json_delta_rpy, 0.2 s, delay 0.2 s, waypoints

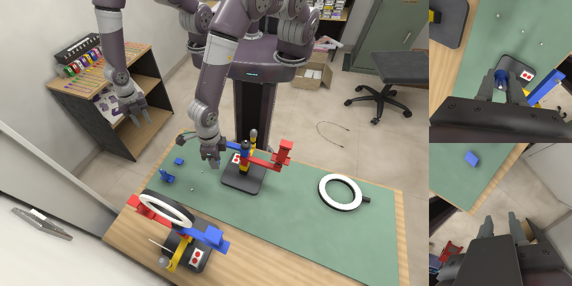R 419 -305 197, -1 0 -100, 77 -64 -1, 33. L 483 54 184, 1 5 -100, -96 -29 -2, 27. Base. Camera 806 265 765, -53 -33 -78, -41 90 -11

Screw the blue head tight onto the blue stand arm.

{"right": {"position": {"x": -0.3, "y": 0.1, "z": 0.2}, "rotation": {"roll": 0.0, "pitch": -0.1, "yaw": 0.0}}, "left": {"position": {"x": -80.1, "y": -36.3, "z": 35.1}, "rotation": {"roll": 0.0, "pitch": -0.5, "yaw": 11.6}, "grip": 0.00}, "base": {"forward": -0.1, "left": 0.2, "turn_left": 0.0}}
